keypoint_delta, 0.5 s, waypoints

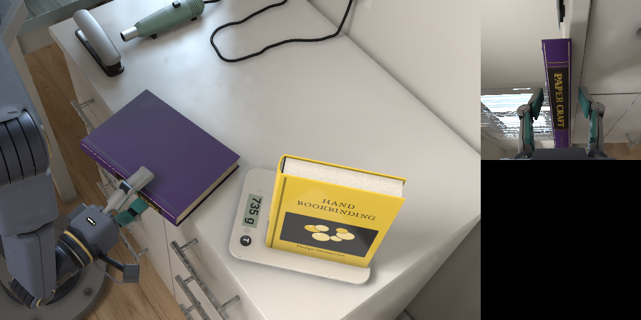R -120 802 481, 65 0 76, 0 100 0, 59. Camera 817, 4 83 56, 100 -4 0

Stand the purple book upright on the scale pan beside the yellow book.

R508499509499517501499487500
